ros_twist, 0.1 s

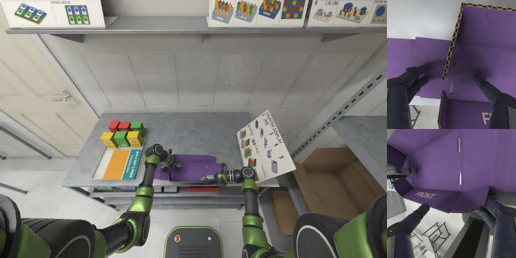R 405 -96 894, 11 57 -81, 0 -82 -57, 84, tips 0 -51 146, 12 50 147, -12 50 146. L 496 141 859, 1 1 -100, -3 -100 -1, 84, tips 0 50 145, 12 -51 146, -12 -50 146. Base. Head 0 50. Camera 105 -1 1749, 64 0 -77, 0 -100 0

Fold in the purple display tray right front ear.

right_twist: {linear: {x: 0.110, y: 0.099, z: 0.033}, angular: {x: 0.00, y: 0.00, z: 0.00}}
right_gripper: {position: 0.084}
right_thumb: {thumb_x: 0.000, thumb_y: 0.000, thumb_z: 0.000}
right_index: {index_x: 0.000, index_y: 0.000, index_z: 0.000}
right_middle: {middle_x: 0.000, middle_y: 0.000, middle_z: 0.000}
left_twist: {linear: {x: 0.000, y: 0.000, z: 0.000}, angular: {x: 0.00, y: 0.00, z: 0.00}}
left_gripper: {position: 0.084}
left_thumb: {thumb_x: 0.000, thumb_y: 0.000, thumb_z: 0.000}
left_index: {index_x: 0.000, index_y: 0.000, index_z: 0.000}
left_middle: {middle_x: 0.000, middle_y: 0.000, middle_z: 0.000}
cmd_vel: {linear: {x: 0.000, y: 0.000}, angular: {z: 0.00}}
head: {pan: 0.00, tilt: 0.00}
